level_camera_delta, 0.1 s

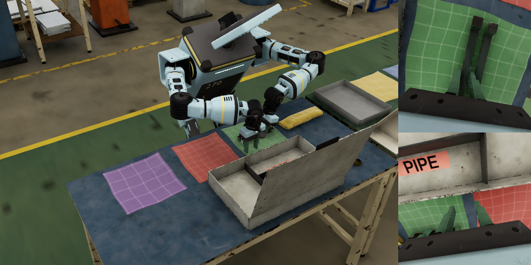R 224 1196 1454, 0 100 0, -83 0 -55, 44. L 297 1249 1629, -22 97 -13, -51 0 86, 19. Base. Camera 1272, -1 61 80, 100 1 0

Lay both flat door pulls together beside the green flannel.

L500505500500500500481 B500500500
